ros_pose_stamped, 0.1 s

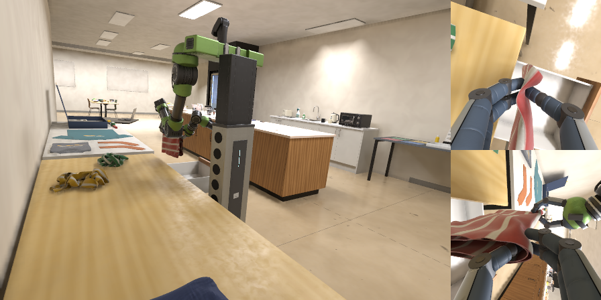R 403 18 1027, 95 0 -31, 31 0 95, 0, tips 0 -5 142, 12 7 144, -12 7 144. L 591 19 1005, 20 0 -98, 0 -100 0, 0, tips 0 6 142, 12 -9 145, -12 -9 145. Base. Camera -1089 1078 1309, 68 -71 -21, -71 -70 7
right_pose: {position: {x: 0.4034, y: 0.0177, z: 1.0272}, orientation: {x: 0.572, y: 0.574, z: 0.415, w: 0.414}}
right_gripper: {position: 0.0000}
right_thumb: {thumb_x: 0.0000, thumb_y: -0.0054, thumb_z: 0.1416}
right_index: {index_x: 0.0115, index_y: 0.0067, index_z: 0.1440}
right_middle: {middle_x: -0.0115, middle_y: 0.0067, middle_z: 0.1441}
left_pose: {position: {x: 0.5906, y: 0.0194, z: 1.0051}, orientation: {x: -0.995, y: 0.001, z: -0.101, w: 0.001}}
left_gripper: {position: 0.0000}
left_thumb: {thumb_x: 0.0000, thumb_y: 0.0065, thumb_z: 0.1417}
left_index: {index_x: 0.0115, index_y: -0.0092, index_z: 0.1445}
left_middle: {middle_x: -0.0115, middle_y: -0.0092, middle_z: 0.1449}
base: {forward: 0.0000, left: 0.0000, turn_left: 0.000}

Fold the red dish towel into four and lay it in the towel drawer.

right_pose: {position: {x: 0.4028, y: 0.0177, z: 1.0275}, orientation: {x: 0.572, y: 0.573, z: 0.415, w: 0.415}}
right_thumb: {thumb_x: 0.0000, thumb_y: 0.0126, thumb_z: 0.1312}
right_index: {index_x: 0.0115, index_y: -0.0076, index_z: 0.1369}
right_middle: {middle_x: -0.0115, middle_y: -0.0081, middle_z: 0.1365}
left_pose: {position: {x: 0.5901, y: 0.0195, z: 1.0055}, orientation: {x: -0.995, y: 0.001, z: -0.102, w: 0.001}}
left_gripper: {position: 0.0002}
left_thumb: {thumb_x: 0.0000, thumb_y: -0.0121, thumb_z: 0.1315}
left_index: {index_x: 0.0115, index_y: 0.0077, index_z: 0.1366}
left_middle: {middle_x: -0.0115, middle_y: 0.0085, middle_z: 0.1360}
base: {forward: 0.0197, left: -0.0047, turn_left: -0.075}
